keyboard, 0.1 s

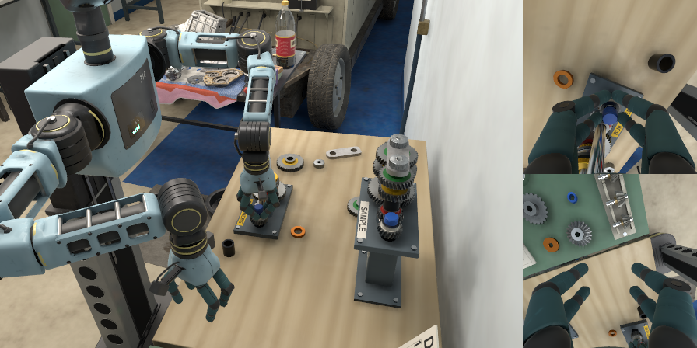R -142 663 516, 0 100 0, -84 0 54, 57, tips 19 -36 131, 19 36 131, -19 37 131, -19 -37 131. L -40 752 851, 0 100 0, -99 0 -15, 0, tips 18 10 128, 19 -7 127, -19 -18 131, -19 18 131. Base. Camera 828, -3 60 80, 100 5 0

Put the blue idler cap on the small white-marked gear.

L> x1
